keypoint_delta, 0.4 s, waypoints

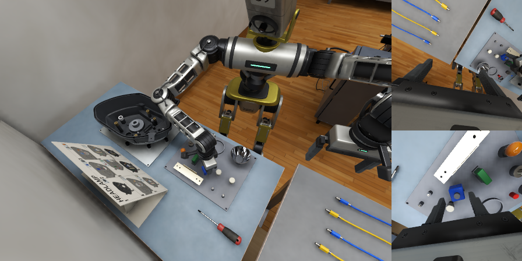R -2 761 330, 0 100 0, -36 0 93, 56. L 339 470 206, 0 100 0, -95 0 32, 110. Base. Camera 836, -5 82 57, 100 7 0

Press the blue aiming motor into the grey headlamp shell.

R500528501498499499500499499 L500500500 B500500500
